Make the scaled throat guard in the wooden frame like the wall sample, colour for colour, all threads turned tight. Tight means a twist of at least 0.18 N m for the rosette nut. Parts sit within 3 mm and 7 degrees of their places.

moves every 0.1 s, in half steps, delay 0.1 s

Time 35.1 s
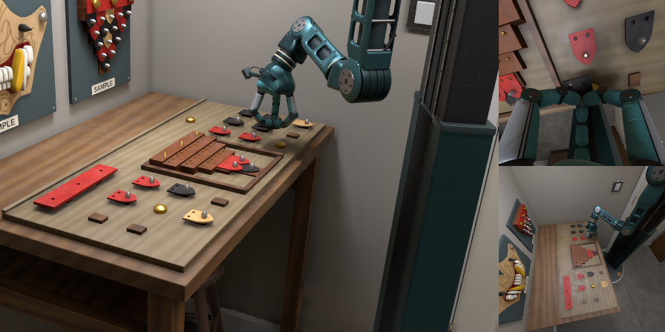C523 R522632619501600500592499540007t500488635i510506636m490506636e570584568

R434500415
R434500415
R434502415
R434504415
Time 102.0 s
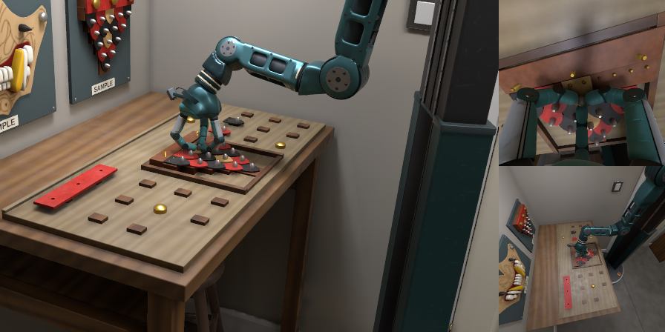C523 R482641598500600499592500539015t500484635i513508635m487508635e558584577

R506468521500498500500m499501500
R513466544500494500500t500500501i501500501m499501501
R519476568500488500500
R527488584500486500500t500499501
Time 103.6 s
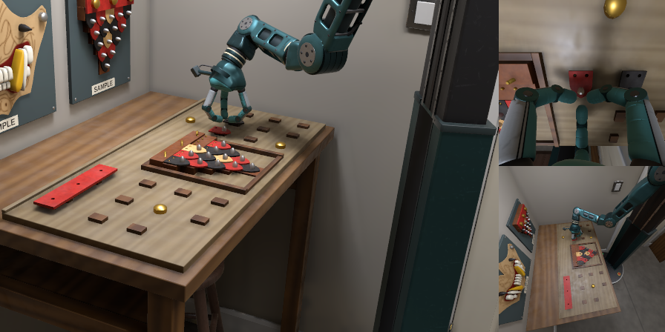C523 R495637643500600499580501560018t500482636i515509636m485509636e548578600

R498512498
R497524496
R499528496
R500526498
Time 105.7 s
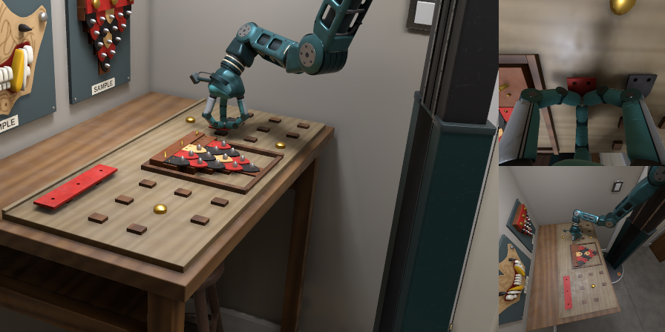C523 R495639641500600500580501560007t500488635i510506635m490506635e548579598

R483458436
R477472413
R474488399
R474498397
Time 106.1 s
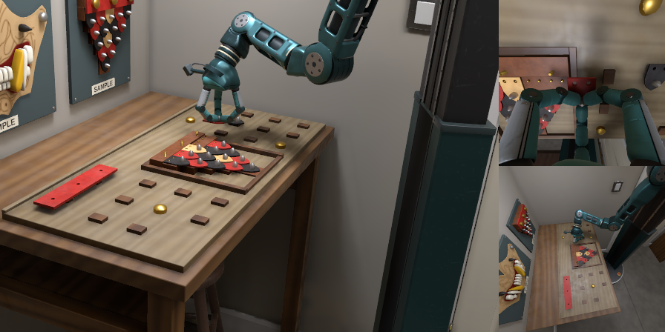C523 R490632623500600500580500560007t500488635i510506635m490506635e551582588

R476510411
R482518428
R490526457
R497528484
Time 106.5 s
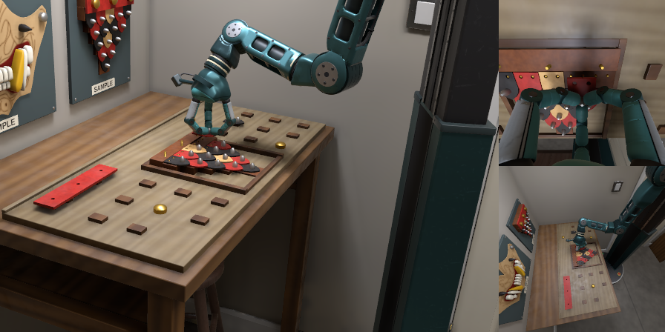C523 R486636608500600500580500560007t500488635i510506635m490506635e555583582

R500518498
hold
hold
R500500500
hold
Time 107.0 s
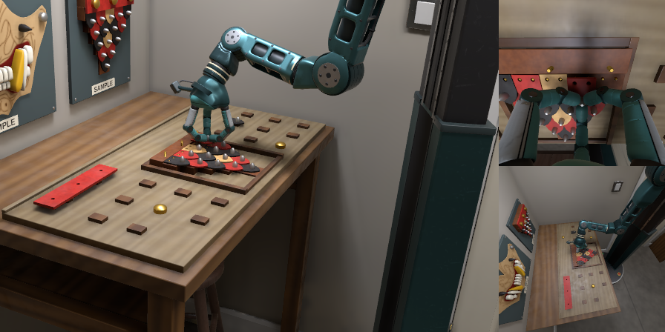C523 R486638607500600500580500560007t500488635i510506635m490506635e555583581

R500504500500498500500
R498510502500496500500
R498510502
R498510502t500503498i494496496m507496496
R500508500t500501500i498499499m502499499
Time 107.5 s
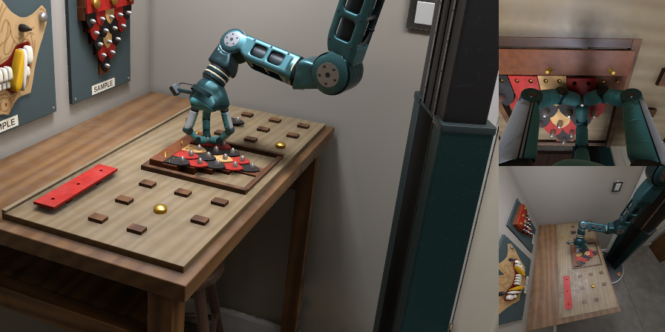C523 R486640608500600499579500562007t500488635i510506635m490506635e554583582

R500504500t500499500i501500500m499500500
Rt500499500i501501500m499501500
R500502500t500498500i502501500m498501500
Rt500498500i502501500m498501500
Rt500497500i502501500m498501500
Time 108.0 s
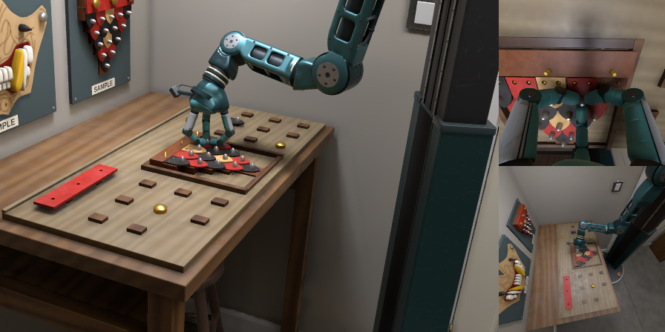C523 R486641608500600500579500562013t500485635i513507635m487507635e554583582

R500500500i502501500m498501500
R500488500t500498500i502501500m498501500
R503474504
R508468521i501500501m499500501
R515468544t500499501
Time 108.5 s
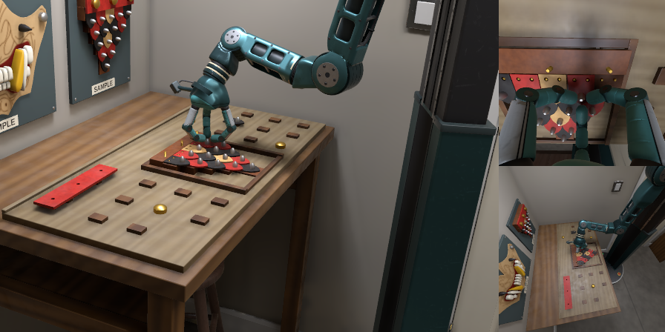C523 R487636610500600500579500562016t500484635i514508635m486508635e554583582

R522476569
R527486586
R529494594500502498500
R531500596i501500500m499500500
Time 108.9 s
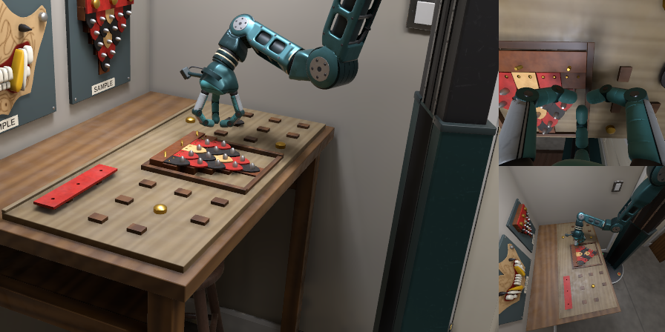C523 R492633627500600499579501561017t500483636i515508636m485508636e551581590

R531500598
R531500596502500500500
R531500594
R530504590
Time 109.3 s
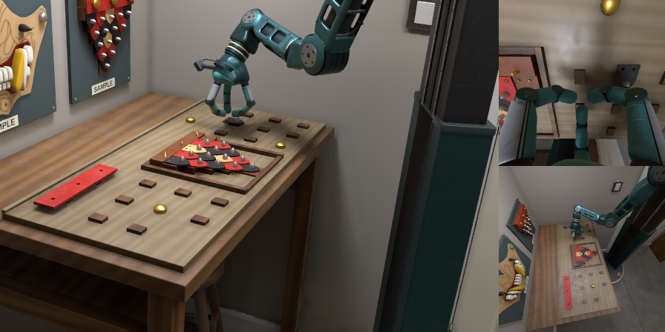C523 R499633648500600499579501561018t500483636i515509636m485509636e548577603

R526508581
R521512565
R514516542
R509518523
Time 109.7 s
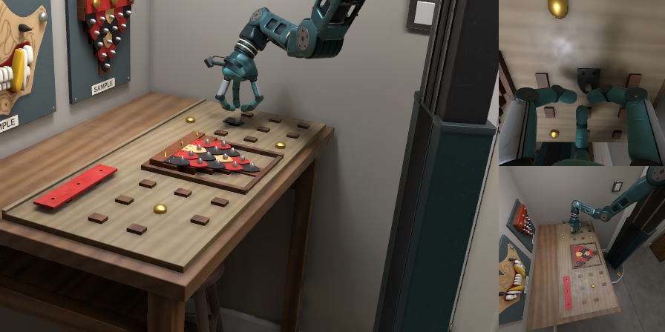C523 R504636662500600499579500561018t500483636i515509636m485509636e547571614

R502512510
hold
hold
hold
R500512498
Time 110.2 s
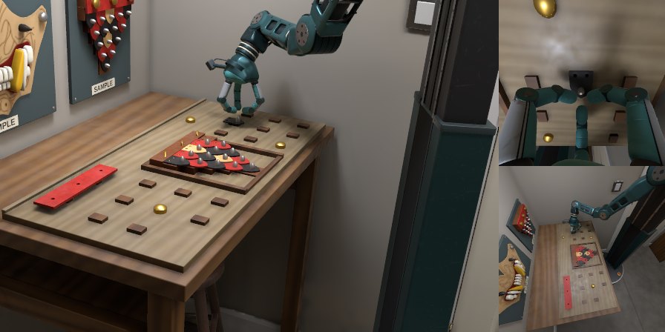C523 R504637663500600500579500561018t500483636i515509636m485509636e546571615

R499522496
R499526496
R498524500
R498518500
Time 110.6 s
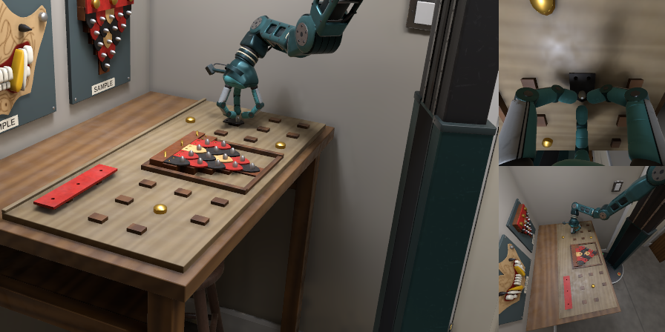C523 R504642663500600500579500561018t500483636i515509636m485509636e546570616

R500512500
R500506500
hold
hold
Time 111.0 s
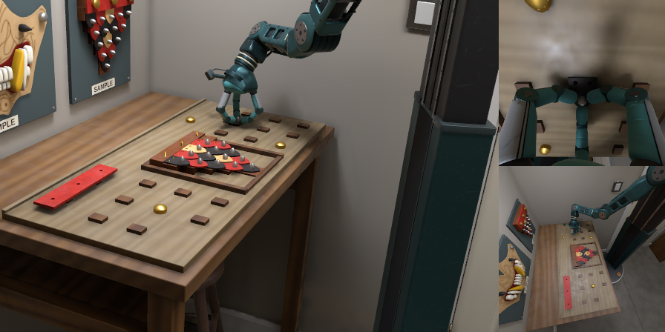C523 R504644663500600500579500561018t500483636i515509636m485509636e546570616

Rt500502501i498499501m502499501
Rt500505500i496498500m504498500
hold
Rt500504500i496498500m504497500
Rt500504500i496498500m504498500
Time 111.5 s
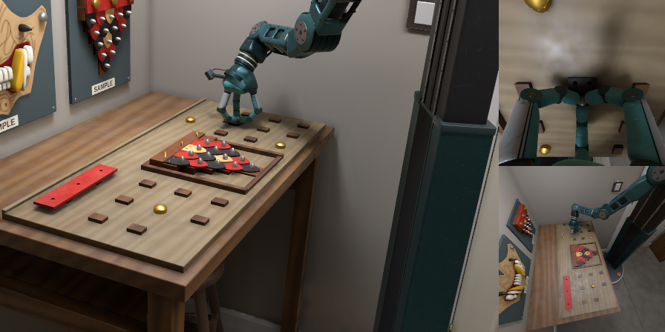C523 R504644663500600500579500561009t500488636i512507636m489507637e546570616

Rt500500499i499499499m501499499
Rt500503497i495497496m505497496
Rt500506495i491495493m508495493
R500500500i491495493m509495493
R500488500
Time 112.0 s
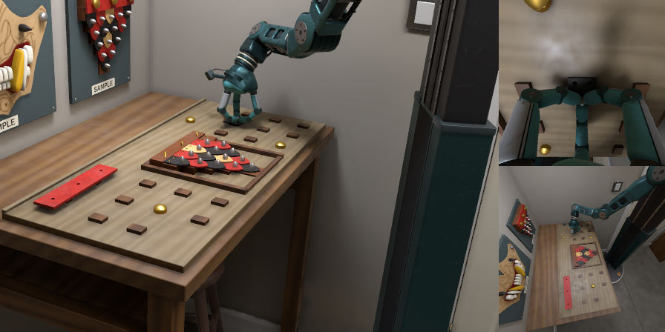C523 R504644663500600500579500561007t500489635i511506636m489506635e546570616

R499474496
R495458483
R489452463
R481458434
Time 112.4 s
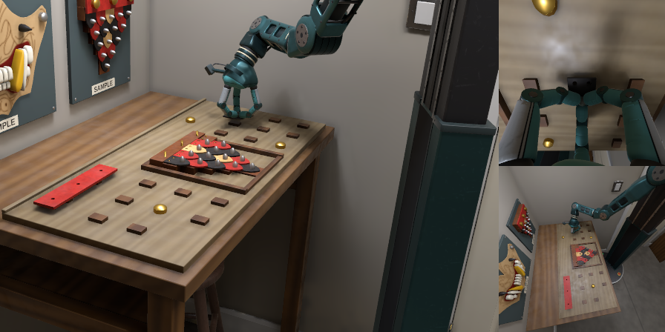C523 R503637661500600500579500561007t500489635i510506635m490506635e547573611

R475470411
R470486398
R469496396
R469502396
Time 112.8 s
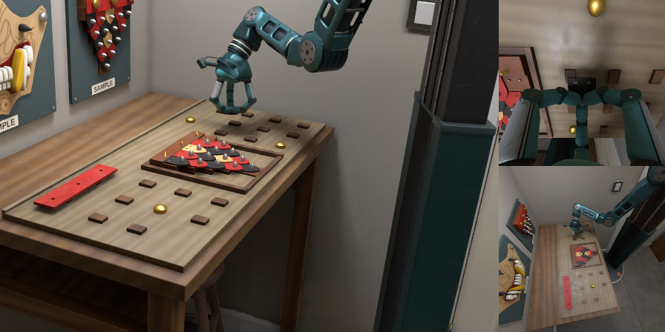C523 R497632641500600500579500561007t500489635i510506635m490506635e550580596

R470504400
R473510412
R478518429
R488526460
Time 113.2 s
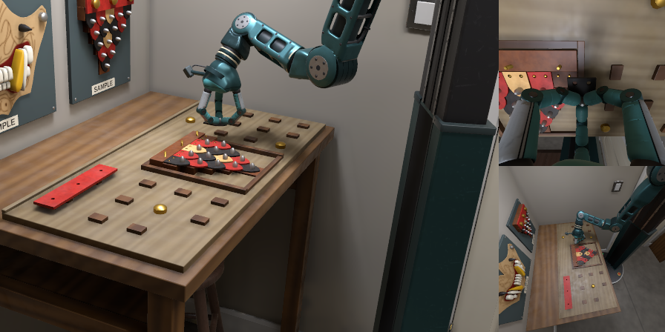C523 R491634621501600500579499561007t500489635i510506635m490506635e553582586

R495528485
R498518498
R500506500
hold
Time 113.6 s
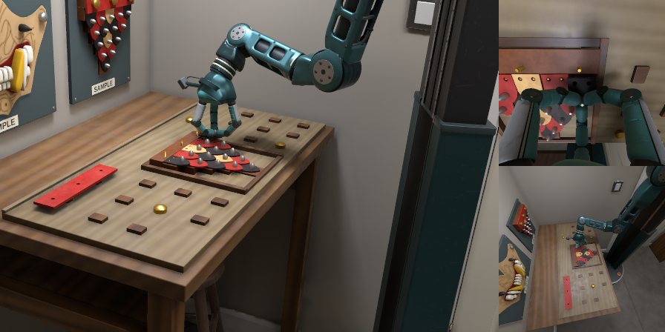C523 R490638617500600500579500561007t500489635i510506635m490506635e554583585

hold
R500504500500502500500
R500510502
R500512502
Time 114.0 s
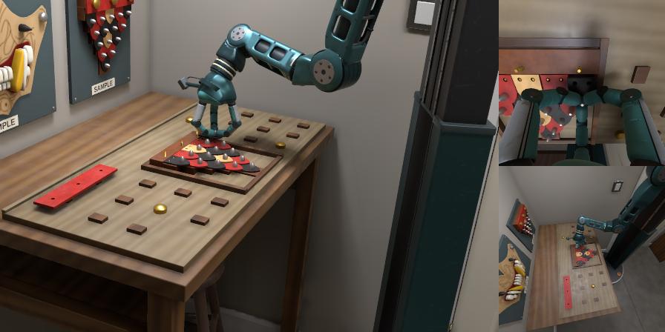C523 R490639617500600500580500560007t500489635i510506635m490506635e554583585

R500510500t500504497i494496495m506496495
R500506500t500501499i498499498m502499498
R500506500t500499500i501500500m499500500
Rt500499500m499501500
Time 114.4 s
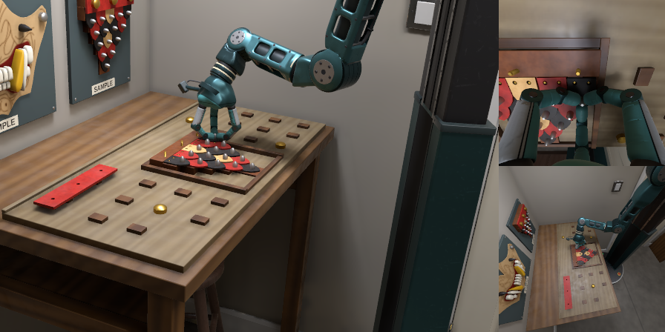C523 R490641617500600500580500560008t500488635i511506635m489506635e554583585

Rt500498500i502501500m498501500
Rt500497500i502501500m498501500
Rt500497500i503502500m497502500
R502500500t500497500
R502490500i503502501
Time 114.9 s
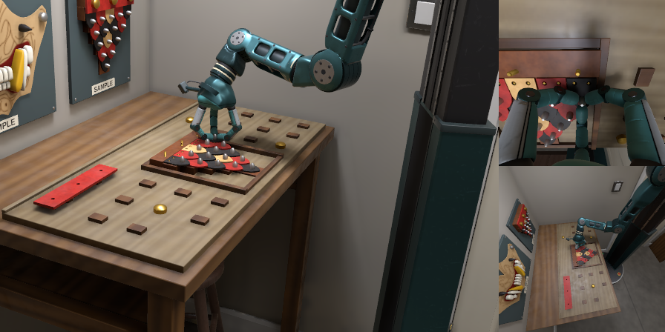C523 R490641617500600500580500560014t500485635i513508635m487508635e554583585

R500478500
R498466500t500499501i500500501m500500501
R500458500i500500501
R500462500m500500501
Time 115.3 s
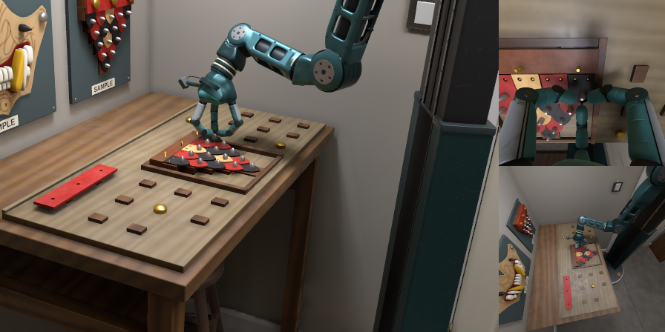C523 R490635617500600500580500560018t500483636i515509636m485509636e554583585

R500470500
R500482500
hold
hold
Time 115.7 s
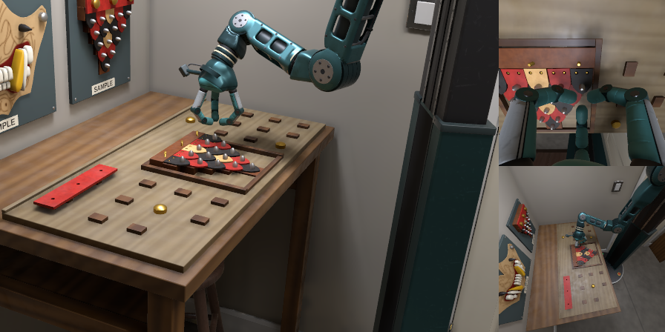C523 R490630617500600500580500560018t500483636i515509636m485509636e553583585

hold
Rt500497503i502501503m497501503
Rt500484512i514508512m486508512
Rt500463518i535520518m465520518
Rt500448514i549528513m451528513
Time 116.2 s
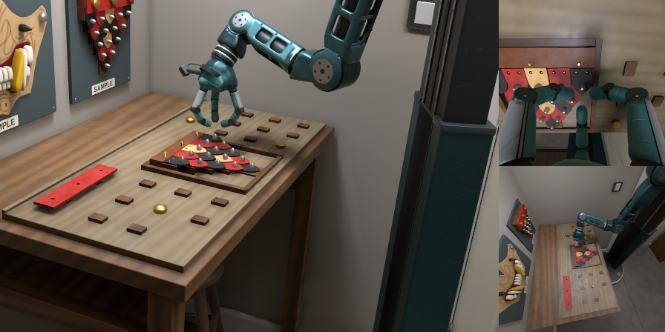C523 R490630617500600500580500560052t500465649i529517649m471517649e553583585

Rt500456504i544525503m456525503
Rt500472498
Rt500485497i511506497
hold
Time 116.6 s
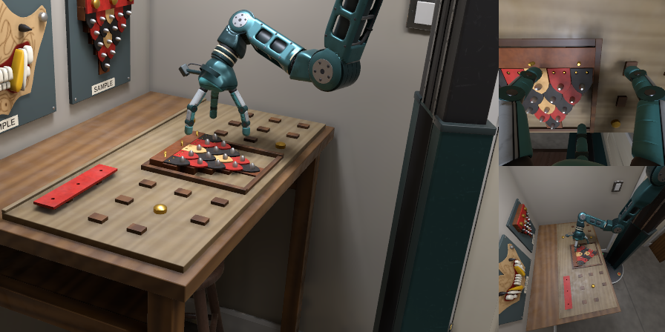C523 R490630617500600500580500560148t500419653i572542653m428542653e553583585

hold
Rt500499500
R500492498t500511500i495497500m505497500
R498476498498500500500t500514500i491495500m510494500
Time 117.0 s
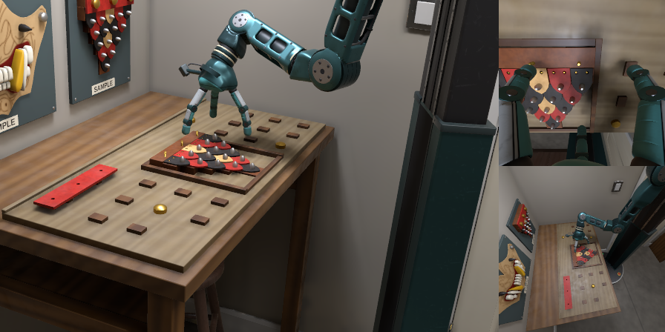C523 R490629617500600500580500560148t500418653i571541653m428541652e553583585

R495458497498498500500i490494500m511494500
R492440491498498500500t500507500i490494500m510494500
R482428479496496501500t500505500i490494500m510494500
R466422464496492501500t500505500i490494500m510494500
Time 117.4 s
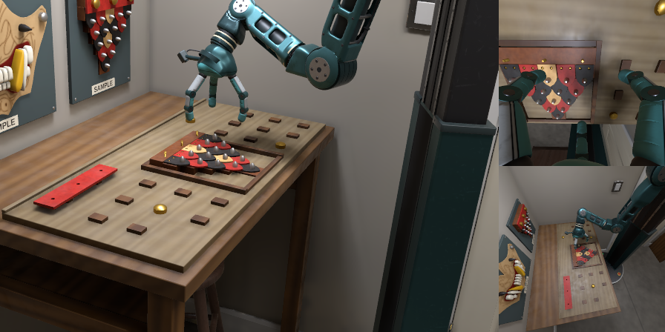C523 R488617615499600498579502562118t500432653i558534653m442533653e550582587

R451434446498490500500t500505500i490494500m510494500
R440462432498488500500t500506500i490494500m510494500
R432484424496486503500t500508500i490494500m510494500
R427494420496484503500t500508500i490494500m510494500
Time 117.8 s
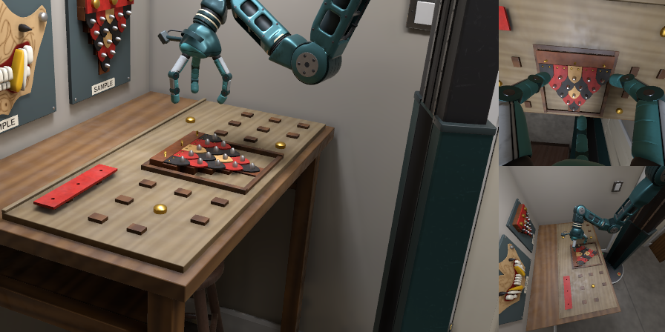C523 R476608601499600496573503568094t500440653i546527653m455526652e541579587

R427498420496484503500t500509500i490494500m510494500
R430500422496484503500t500509500i491495500m505497500
R429500420496484503500t500508500i496497500m504497500
R427500420496484503500t500511500i497498500m504498500
